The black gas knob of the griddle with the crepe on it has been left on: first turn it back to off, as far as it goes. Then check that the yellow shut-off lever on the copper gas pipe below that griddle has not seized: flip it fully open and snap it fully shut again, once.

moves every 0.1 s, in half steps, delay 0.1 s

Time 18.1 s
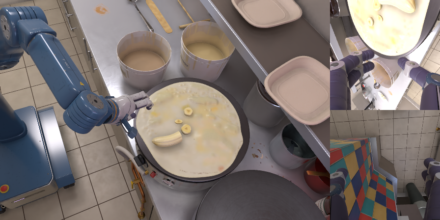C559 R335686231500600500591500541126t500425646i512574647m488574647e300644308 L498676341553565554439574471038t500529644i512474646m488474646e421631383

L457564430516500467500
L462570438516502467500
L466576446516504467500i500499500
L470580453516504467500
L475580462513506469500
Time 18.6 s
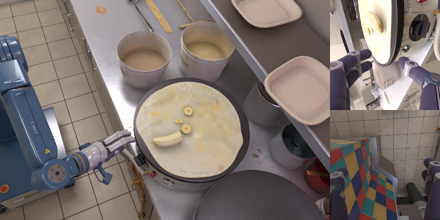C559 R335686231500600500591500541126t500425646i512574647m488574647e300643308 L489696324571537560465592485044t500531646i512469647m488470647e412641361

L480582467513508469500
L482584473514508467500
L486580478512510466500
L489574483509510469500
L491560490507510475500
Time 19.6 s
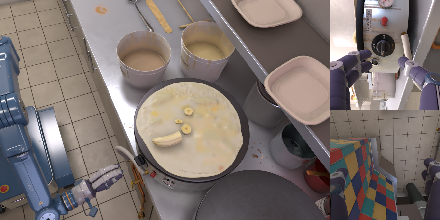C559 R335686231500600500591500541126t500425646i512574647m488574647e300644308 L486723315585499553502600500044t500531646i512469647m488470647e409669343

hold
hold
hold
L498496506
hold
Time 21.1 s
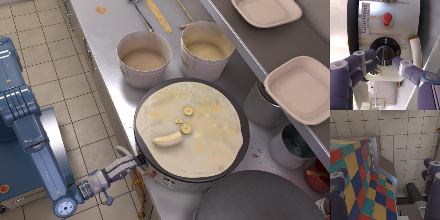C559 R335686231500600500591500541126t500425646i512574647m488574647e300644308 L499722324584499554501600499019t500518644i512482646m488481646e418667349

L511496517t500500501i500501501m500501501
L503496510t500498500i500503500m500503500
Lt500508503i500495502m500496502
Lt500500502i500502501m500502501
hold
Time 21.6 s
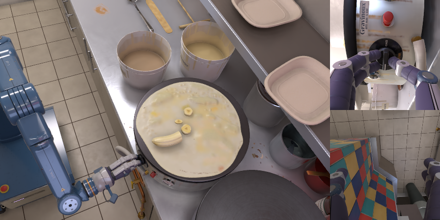C559 R335686231500600500591500541126t500425646i512574647m488574647e300644308 L500721325584499554501600500013t500515644i512485645m488484646e419666350

hold
Lt500497501i500504500
Lt500496501i500504501m500499500
hold
Lt500495500i500499500
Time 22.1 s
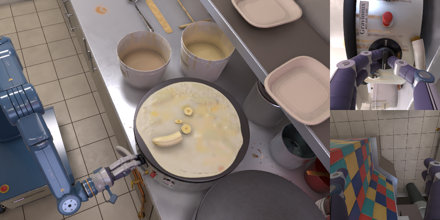C559 R334686231500600500591500541126t500425646i512574647m488574647e300644308 L499721324584499554501600500008t500512646i512489647m488485647e419666350

R493504521498500499500 Lt500492496i500506497m500507498
Lt500484492i500513494m500514495
Lt500479487i500519491m500518492
L503496510503500503500m500515493
R493504519 L501496509523500514500t500479489i500518492
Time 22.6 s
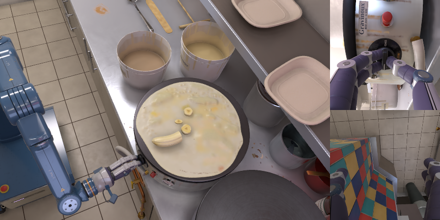C559 R334686231500600500591500541126t500425646i512574647m488574647e300643308 L500721325584500554499600502003t500510644i512490646m488490645e419666350

L501496509545498528500m500514494
L502496507566498542500m500512495
L501496509581500552500
L501496509590500559500
L502498507593498560500
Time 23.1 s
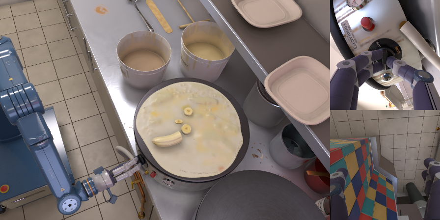C559 R335686231500600500591500541126t500425646i512574647m488574647e300643308 L500721325584500554460567562003t500510645i512489646m488491645e419666350

L502498507593498560500i500520491
L501498509590500559500
L501498509590500559500
L501498509590500557500
L501498509578498549500
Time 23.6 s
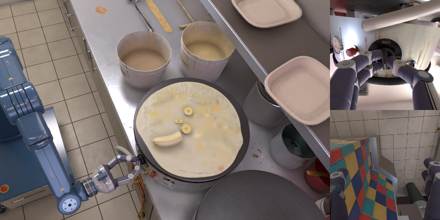C559 R335686231500600500591500541126t500425646i512574647m488574647e300643308 L500721325585500553447486584003t500510645i512488646m488491645e419666350

L501498509561498538500i500519492
L503500510536500523500m500509496
Lm500506497
hold
L503500510505498504500
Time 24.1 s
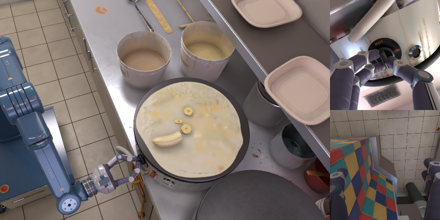C559 R334686231500600500591500541126t500425646i512574647m488574647e300643308 L500721324585500553452456576005t500511645i512484647m488494644e419666350

hold
hold
L503500510499498497500t500483491i500518493m500504498
L501500509493500495500t500494497i500507498m500501499
L494500504495500496500t500501500i500499500m500499500
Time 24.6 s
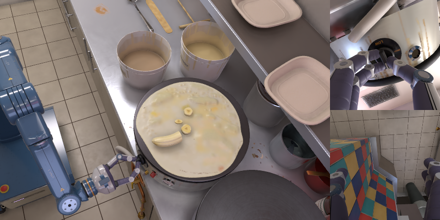C559 R335686231500600500591500541126t500425646i512574647m488574647e300643308 L500721324585500553451460577005t500511645i512484647m488493644e419666350

L485502499498500499500t500503500i500497500m500497500
L468504489498502499500t500505500i500495500m500496500
L448506478495502496500t500518500i500485499m500483501
L433520474489504494500t500516500i500488500m500482502
L428540477484506492500i500493500
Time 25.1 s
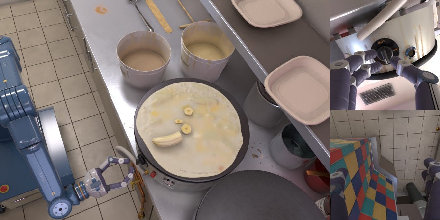C559 R335686231500600500591500541126t500425646i512574647m488574647e300643308 L490724320586501552452466581032t500525646i512472647m488480646e412666346

L438560489482506490500t500504500
L450578504484506490500i500501500
L463588515486506493500
L473592522486506493500m500499500
L482592528487504493500
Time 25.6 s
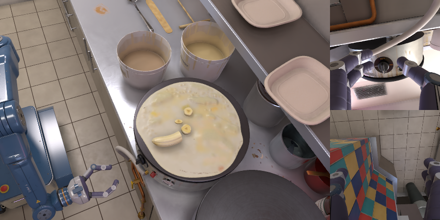C559 R335686231500600500591500541126t500425646i512574647m488574647e300643308 L478745320589500546454482587040t500530646i512471647m488473646e406678340

L488592528489504496500
L492592529491504497500
L493590532491504497500i500501500
L495590532491504497500
L495592532491504495500
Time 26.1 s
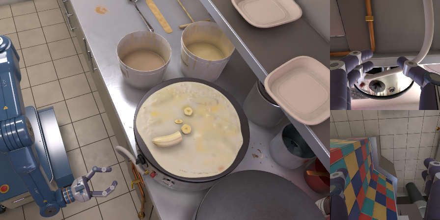C559 R335686231500600500591500541126t500425646i512574647m488574647e300643308 L476771327590501544457492590040t500529646i512472647m488472647e407698339

L496590530493502495500
L496590530492502497500
L497576527492504497500
L497558522
L495542520496502499500
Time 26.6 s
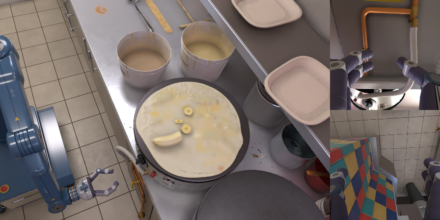C559 R335686231500600500591500541126t500425646i512574647m488574647e300643308 L475795333591499542458499591040t500529646i512472647m488472647e406721345

L497526516
L496512511
hold
hold
hold
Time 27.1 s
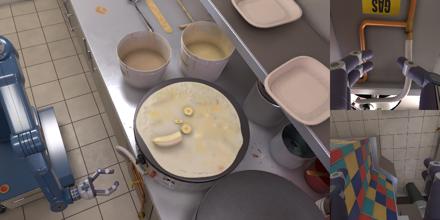C559 R335686231500600500591500541126t500425646i512574647m488574647e300643308 L475798334591500542458500591040t500529646i512472647m488472647e405725347

L498494506
hold
R492510518e516564465 L498500506
R492520518e516574465 L498510506e492550516
R492530518e516584465 L496520505e493558514
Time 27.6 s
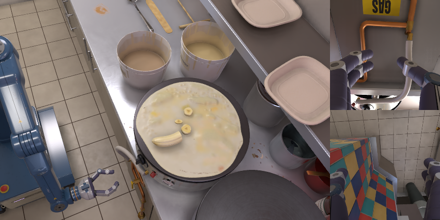C559 R335688231500600500591500541126t500425646i512574647m488574647e300645308 L475800334591500541459500591040t500529646i512472647m488472647e405727347

R492540518e516592465 L496528505e493566514
R492550518e516598467 L498538506e492578516
R492558518e513596469 L498546506e491588520
R492560516e512594470 L498548506e490594524
R492556516e515594469 L498544506e490590524
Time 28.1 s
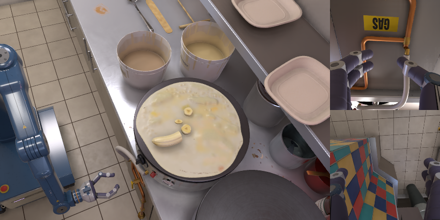C559 R335702231500600500591500541126t500425646i512574647m488574647e300655308 L475813333591500542458500591040t500529646i512472647m488472647e405740348

R492548516e516596467 L497540508e491582520
R495546515e516598465 L495538507e492576516
R495546515e516598465 L495536507e492576516
R493542514e516598465 L498532506e493570514
R493544514e516600465 L498534506e492574516
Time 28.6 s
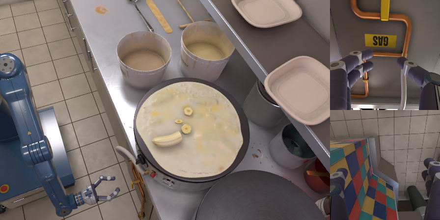C559 R335713232500600500591500541126t500425646i512574647m488574647e300667308 L475825334591500541459500591040t500529646i512472647m488472647e405753348

R493546514e516596467 L498536506e492576516
R493548514e516598467 L495538507e492578516
R493546514e516598467 L497536508e492574516
R493546514e516598465 L497536508e493572514
R495546515e516596467 L498536506e492574516
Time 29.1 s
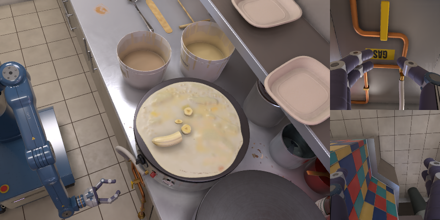C559 R334724232500600500591500541126t500425646i512574647m488574647e300679308 L475836334591500541459500591040t500529646i512472647m488472647e405764348

R495548515e516596467 L496538505e492576516
R493546513e516598467 L496536505e493572514
R493546513e514598467 L498538506e492574516
R493548513e516598467 L498538506e495574515
R495544515e516598467 L498534506e495568513
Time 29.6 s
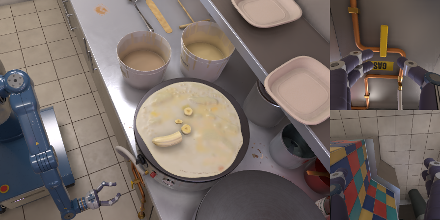C559 R335737231500600500591500541126t500425646i512574647m488574647e300692308 L475849334591500541459500591040t500529646i512472647m488472647e405776348

R495536515e517606464 L498526506e498556506
R493526514e516592465 L498516506e497548508
R493516514e513568469 L498506506
hold
hold
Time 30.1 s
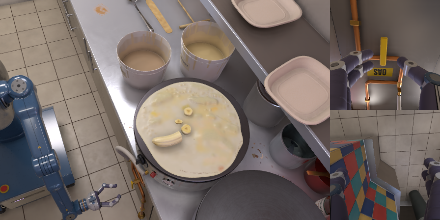C559 R335741231500600500591500541126t500425646i512574647m488574647e301700306 L475853334591500541459500591040t500529646i512472647m488472647e405781347

hold
hold
hold
L517494512t500495500i500505500m500505500
L540494520
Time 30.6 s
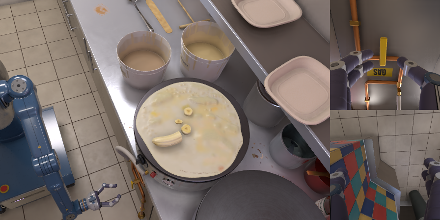C559 R335741231500600500591500541126t500425646i512574647m488574647e301700306 L478853335591500542458500591036t500527646i512474647m488474647e406781347

L558494529t500495500i500505500
L563494531t500494498i500505498m500504499
L554494527t500499500i500501500m500501500
L540494525
L523494519
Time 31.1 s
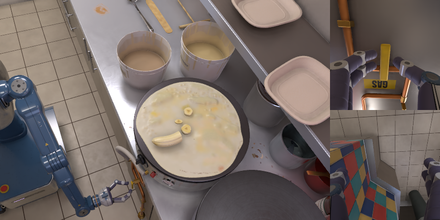C559 R335741231500600500591500541126t500425646i512574647m488574647e301700306 L492853340591500542458500591028t500523645i512478647m488478646e413783352

L514492515t500496500i500505500m500504500
Lt500495500
L500492506t500495500i500505500m500505500
Lt500495500i500505500m500504500
Lt500495500i500505500m500504500
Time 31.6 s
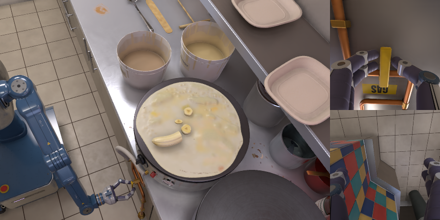C559 R335741231500600500591500541126t500425646i512574647m488574647e301700306 L494853341591500541459500591019t500518645i512483647m488482646e415783353

L495494507t500495500i500505500m500504500
Lt500501500i500501500m500504500
Lt500498499i500502499m500501500
Lt500490496i500508497m500506498
Lt500481492i500514494m500512495
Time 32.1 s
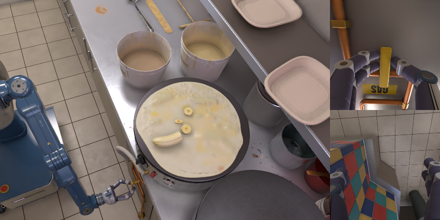C559 R335741231500600500591500541126t500425646i512574647m488574647e301700306 L494853341591500541459500591015t500517646i512485647m488485647e415783353

L495494507503500503500t500476488i500519492m500517492
L493492514520500509500
R492506516 L488492523542500519500i500519492
L482488534564500529500t500479490i500521491m500517493
L478482543580498537500t500481491i500526489
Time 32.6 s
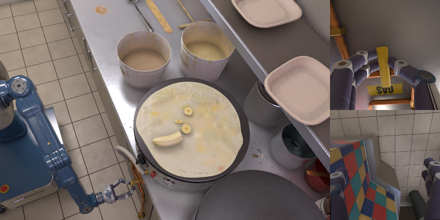C559 R335741231500600500591500541126t500425646i512574647m488574647e301700307 L492852344592501540463462585012t500512644i512481648m488484646e416779352

L481476542586498539500
L482470538586498539500
L484462533589498537500
L486458527591498538500
L491452520591498538500
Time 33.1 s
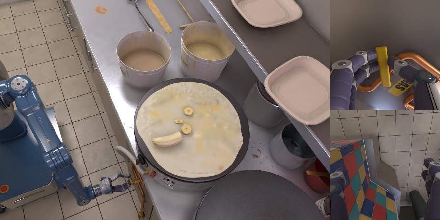C559 R335741231500600500591500541126t500425646i512574647m488574647e301700307 L490846351591502541486408536012t500512644i512481648m488484647e419767349

L493450513587498537500
L495454507576498531500t500483491i500528488m500519492
L499464502558500522500
L500470500532500511500
L499478502512500502500t500481490i500525490m500518492
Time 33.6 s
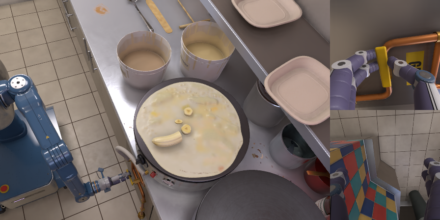C559 R335741231500600500591500541126t500425646i512574647m488574647e301700307 L489839352591502542511403479013t500510643i512478648m488483647e421759348

hold
hold
L496494505479500486500
L496508505452500475500
L499524502430500465500i500526491
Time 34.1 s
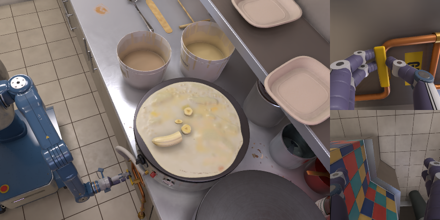C559 R335741231500600500591500541126t500425646i512574647m488574647e301700307 L489839352591500542499400502012t500512644i512483647m488482647e421760348

L501538496415500460500t500481490i500521493
L503546491404500458500t500478489i500513495m500518493
L508548484403502457500t500476488i500509497
L512540477403502457500
L514532471403504457500
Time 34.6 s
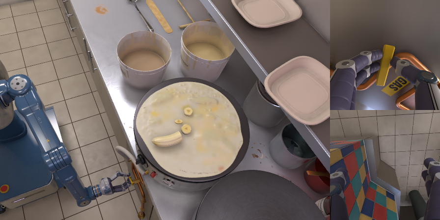C559 R334741231500600500591500541126t500425646i512574647m488574647e301700307 L491849348590499543464444574012t500516645i512488646m488485646e418773350

L517524464401504457500
L518514462406504459500
L516502465419504465500
L512494472436504471500
L508492484462504482500t500474487i500508497m500515494
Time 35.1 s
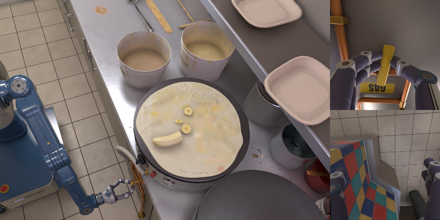C559 R335741231500600500591500541126t500425646i512574647m488574647e301700307 L494852340590499543458514590012t500517645i512489646m488486646e414784354

hold
L502492494t500474488i500514493m500516493
hold
hold
L500498500506504506500t500480491i500510495m500512495
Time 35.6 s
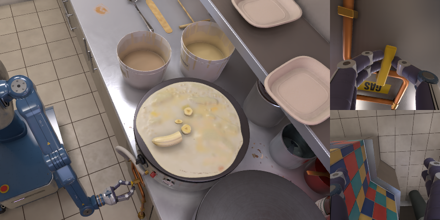C559 R335741231500600500591500541126t500425646i512574647m488574647e301700306 L494852340590499543458520589012t500519646i512491645m488487646e414784354

L497498503516504510500t500493498i500503499m500504499
L489498500513502507500t500501500i500499500m500498500
L480498495505502504500
L462498489t500502499i500498500m500496500
L445496483501502503500t500499499i500499500m500499500
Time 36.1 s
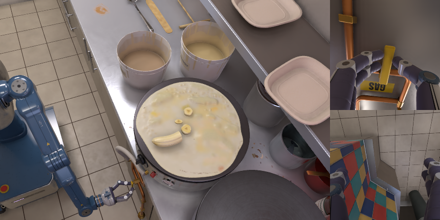C559 R335741231500600500591500541126t500425646i512574647m488574647e301700307 L491852338591500541459510591016t500521646i512490645m488485646e413783352

L426496476504500501500t500506500i500489501m500492501
L415496470506500502500t500518500i500478501m500480501
L416494473t500529500i500472502m500473502
L431492478504500501500t500536499i500464501m500466501
L451494487t500538499i500457499m500459499
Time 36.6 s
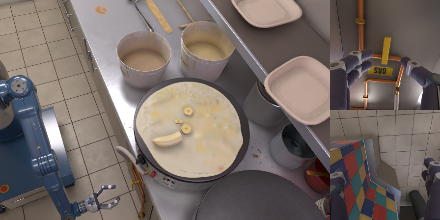C559 R335741231500600500591500541126t500425646i512574647m488574647e301700307 L471852330591500541459506591069t500547646i512462648m488459648e402782346

L466496494t500526500i500464499m500467499
L481494500m500479498
Lt500505500
L498494506499500502500t500504499
Lt500503499
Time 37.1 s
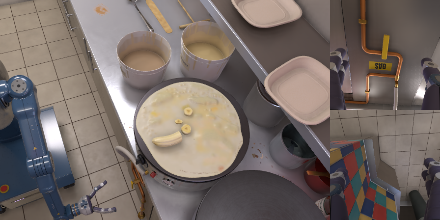C559 R335741231500600500591500541126t500425646i512574647m488574647e301700307 L467853328591500541459505591126t500574646i512426647m488427647e400782345

L498492506500500500500t500501500
hold
Lt500499500
hold
hold
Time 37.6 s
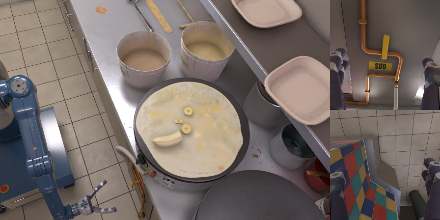C559 R335741231500600500591500541126t500425646i512574647m488574647e301700307 L467853328591500541459505591126t500575646i512426647m488427647e400782345

hold
hold
hold
hold
L498494506
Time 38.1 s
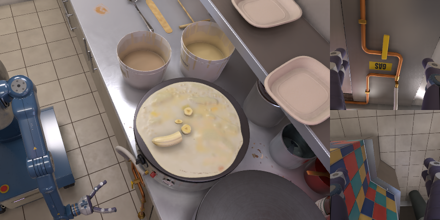C559 R335741231500600500591500541126t500425646i512574647m488574647e301700307 L467853328591500541459505591126t500575645i512426647m488427647e400782345

hold
hold
hold
hold
hold
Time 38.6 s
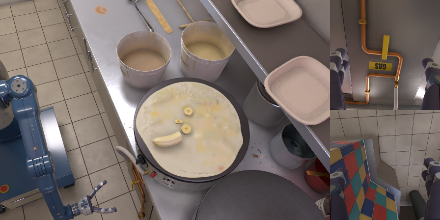C559 R335741231500600500591500541126t500425646i512574647m488574647e301700307 L467853328591500541459505591126t500575645i512426647m488427647e400782345

done
